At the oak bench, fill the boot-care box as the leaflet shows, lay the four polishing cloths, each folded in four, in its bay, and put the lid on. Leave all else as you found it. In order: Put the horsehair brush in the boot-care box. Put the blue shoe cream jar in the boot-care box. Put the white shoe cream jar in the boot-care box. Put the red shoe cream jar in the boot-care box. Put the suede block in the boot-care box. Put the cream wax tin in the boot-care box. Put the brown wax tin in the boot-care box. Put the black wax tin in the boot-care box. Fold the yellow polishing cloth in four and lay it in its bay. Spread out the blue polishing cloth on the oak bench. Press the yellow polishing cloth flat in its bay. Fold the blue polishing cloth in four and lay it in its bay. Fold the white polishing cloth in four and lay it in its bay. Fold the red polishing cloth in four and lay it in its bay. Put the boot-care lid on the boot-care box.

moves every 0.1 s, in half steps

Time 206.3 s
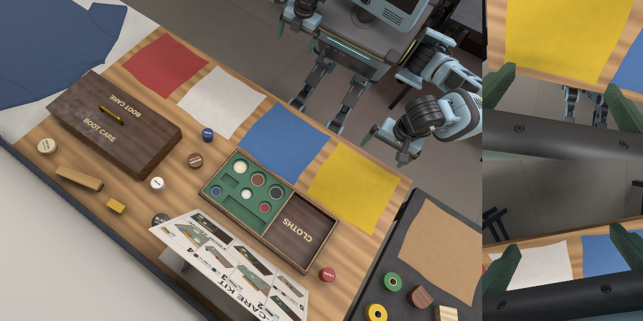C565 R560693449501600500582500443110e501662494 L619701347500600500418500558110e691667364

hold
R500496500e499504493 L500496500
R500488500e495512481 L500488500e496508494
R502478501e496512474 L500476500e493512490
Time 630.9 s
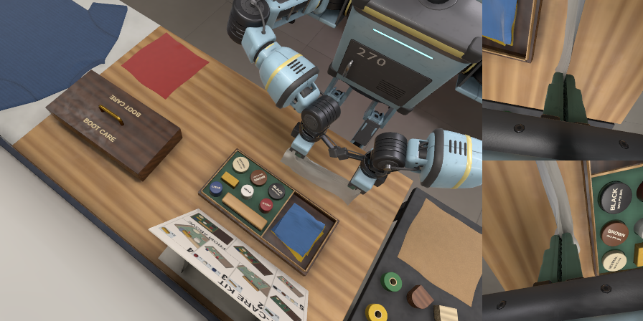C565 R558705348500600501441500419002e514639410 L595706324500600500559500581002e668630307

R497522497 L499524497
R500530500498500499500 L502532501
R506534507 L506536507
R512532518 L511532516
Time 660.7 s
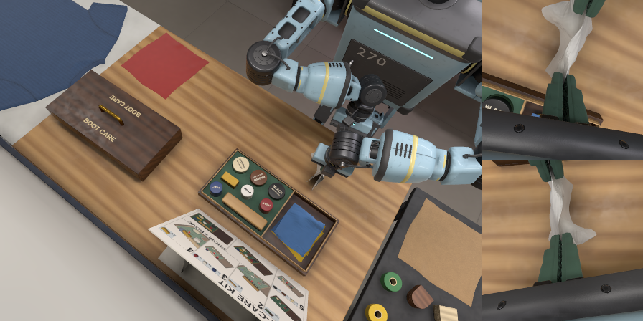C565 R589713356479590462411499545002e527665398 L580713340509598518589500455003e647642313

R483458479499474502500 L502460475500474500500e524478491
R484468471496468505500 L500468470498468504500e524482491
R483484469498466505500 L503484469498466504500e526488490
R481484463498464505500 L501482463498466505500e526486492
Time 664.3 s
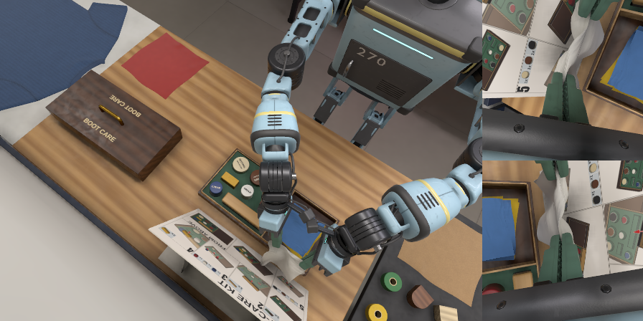C565 R537703279513582444452456424002e540655387 L552703268457587477547543577003e645645314

hold
hold
hold
hold
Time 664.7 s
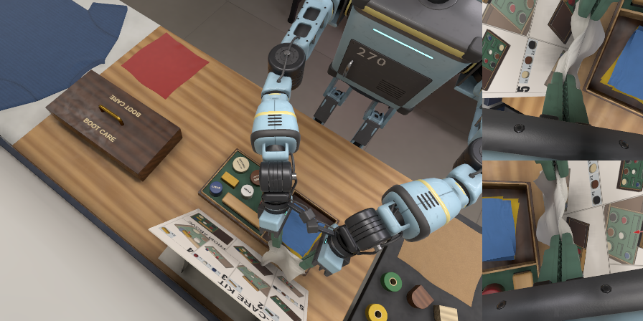C565 R537702279513582444452456424002e540655386 L552703268457587477547543577003e645645314

hold
hold
hold
hold
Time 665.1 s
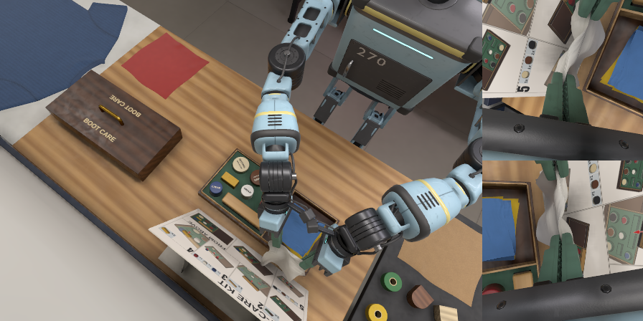C565 R537702279513582444452456424002e540655386 L552703268457587477547543577003e645645314

hold
L498502499
R496508498498502499500 L495508496498502499500
R493516495496504498500 L492514492498506499500
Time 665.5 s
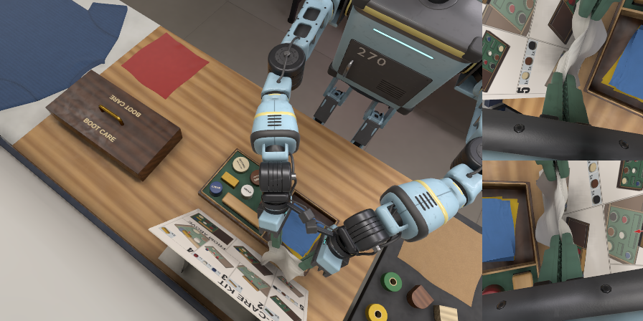C565 R536704279513581443451455425002e540655387 L551704268457587477548544576003e644646315

R492522494496506498500 L489522491496508498500
R491526492496508498500 L487526490495508498500
R492530494496506500500 L488530493
R497532501 L493532497497502501500
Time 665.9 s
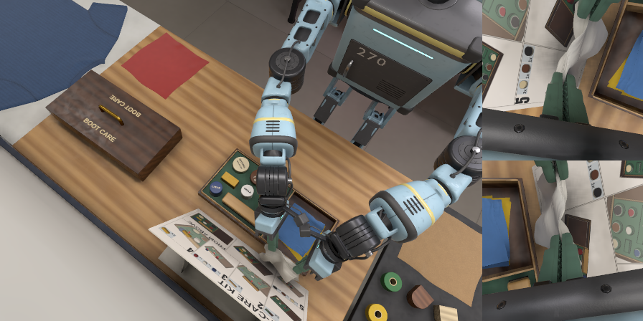C565 R535710278511580441448454428002e542659386 L549710266457587477552545573003e638651318

R502530510497502501500 L499530506497502503500e509506495
R509524515497500503500 L507524514495500502500e525492483
R516516522 L515514522
R520508529 L518508528
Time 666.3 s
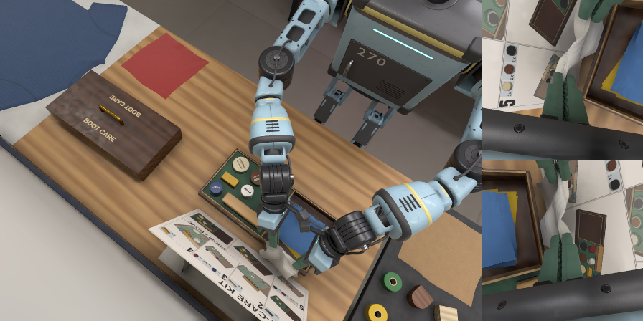C565 R536714281509579440448452429002e535662391 L550715269456586475552547571003e642651315

R520500529498500499500 L521500527499500502500
R520502529 L522504529
R520504529499500502500 L520504529
R520504529499500502500 L521506527500500500500
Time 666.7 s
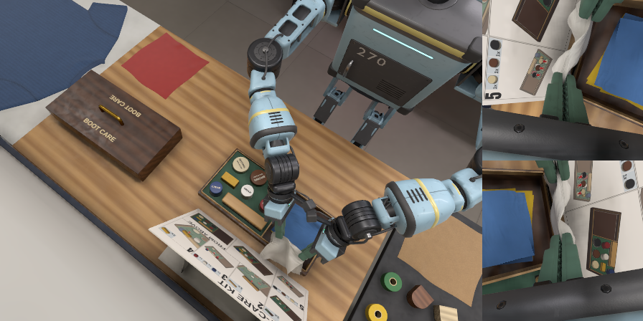C565 R541715288508579439449451430002e527661397 L555716276455586475551548571003e650647311

R521506527 L519506526e524482491
R521510527498500499500 L519508526499500502500e521482492
R521510527 L519510526
R521510527 L519510526
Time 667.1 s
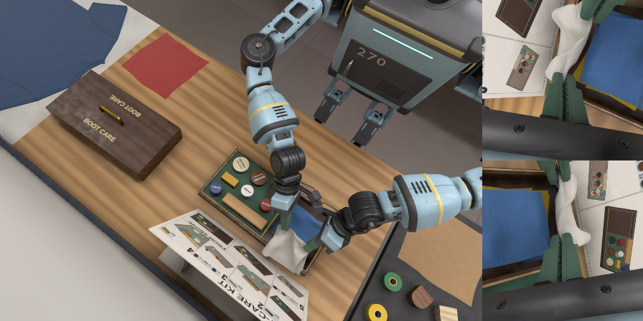C565 R546717294508578438448450430002e523661401 L560718282454585474551549571003e656643309

R519512526499498502500 L519512526498500499500
R519512526 L519512526
R517514525 L517514525
R518518523497500501500 L516518522499500502500
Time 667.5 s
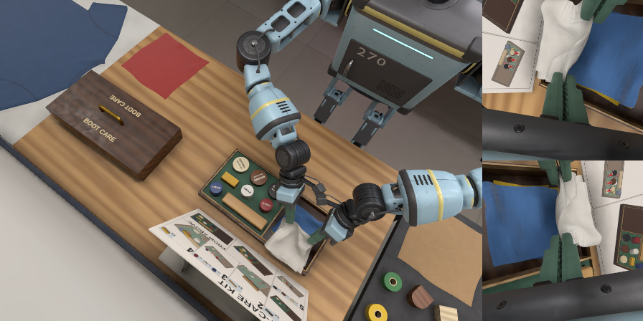C565 R550720299508578437449449430002e520662404 L564720287454585473551550570003e659642308

R518520523e491504511 L517522521
R516520522 L516522522
R512512516 L512514516497500501500
R510512513 L510510513e503498499
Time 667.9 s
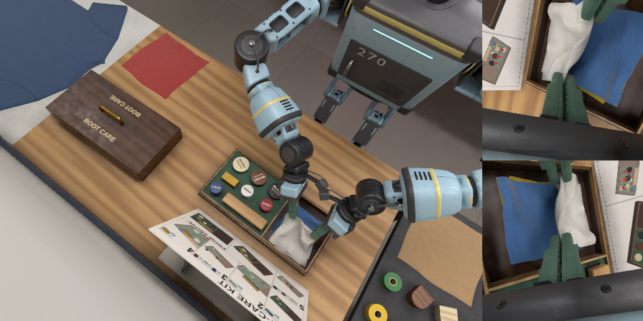C565 R553724303508577437449448431002e518664407 L567724291453584472550551570003e662643307

L504506506
hold
R500500500
hold
hold
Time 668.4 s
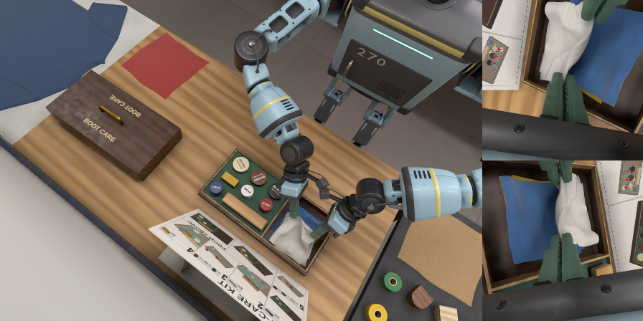C565 R554724304508577437449448431002e518664407 L568725292453584472550551570003e662643307

R502504505497500501500 L503504503
R505508509 L505508509
R508512512 L508514512499500502500
R509514515 L509514515
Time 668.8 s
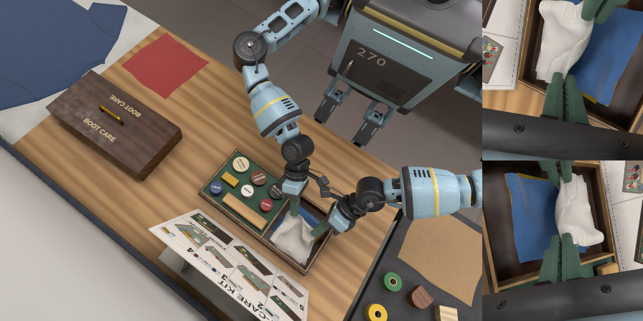C565 R555726305507576436450447432002e518666408 L569727293453584472550552570003e663644307

R511516516499500502500 L511516516
R511516516 L511516516497500501500
R510518517 L511518516
R510516517 L511518516
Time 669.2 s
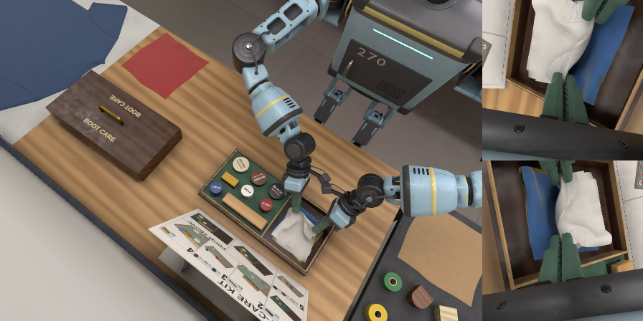C565 R557730309507576436450447432002e517669410 L571730297452583471550553569003e664647306

R511516516 L511516516
R511516516 L509516515
R508514512 L508514512
R505508509 L505510509
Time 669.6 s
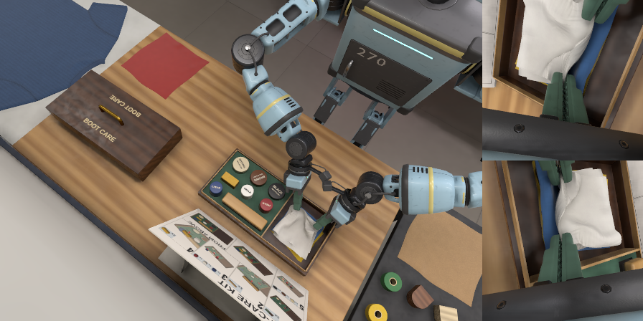C565 R559733312506576436450447432002e517671411 L573734300452583471550553569003e665649306

L502506505
R502502501
hold
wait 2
R500500500498500499516 L500500500500500500514
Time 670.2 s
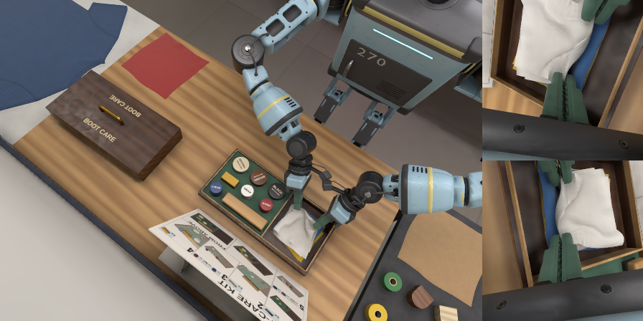C565 R559734313506576436450447432002e517672412 L573734300452583471550553569003e666650306

hold
hold
hold
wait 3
R502492505 L503492503
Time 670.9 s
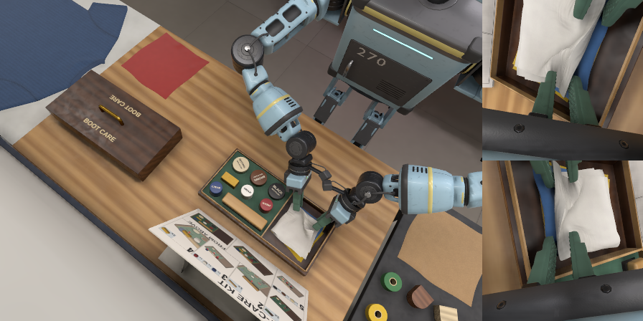C565 R559734313507576435450446432018e517672412 L573734300452583471550553569017e666650306

R505484509503500499500 L507484510503500499500
R508476512e494478499 L510478513503500497500e504474500
R509474515503500499503 L510474513503500497503
R507472514506500496500 L509470515504500495500
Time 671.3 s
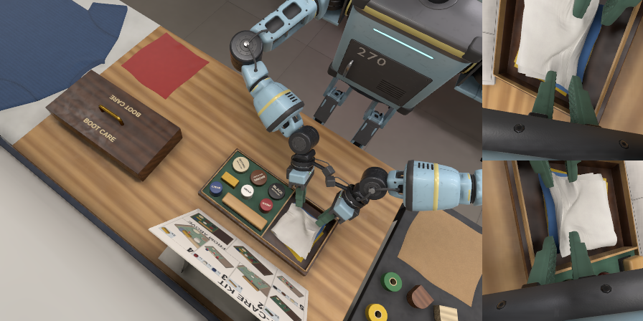C565 R561729315507577436449448431019e515668412 L575730303453584473551551570018e667645306

R509472515509500495500 L507470514507500494503
R508468512509500495500 L505470513509500495500
R508470512510500493500 L507470514510500493500
R506470511510500493500 L507468514510500493500
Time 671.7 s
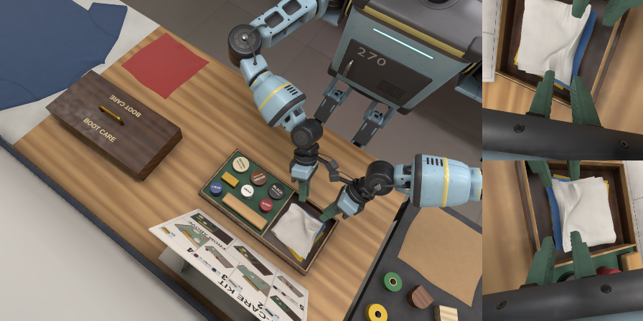C565 R563722318511580441447455428021e514664413 L577723306457588478553544573021e668640306

R506470511510500493503 L506468511510500493503
R502476510507500494500 L505476509510500493500
R502482505504500495500 L504484506506500496500
R501492503503500497500 L501492503
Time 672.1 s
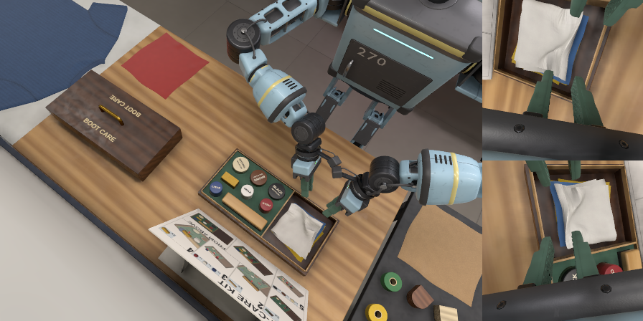C565 R564717320514583445445460426024e513660413 L578718308461591483554538575024e669636306

L500496500
hold
R500500500 L500500500
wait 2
R492500523507502503503 L504500517502500495503e492488503
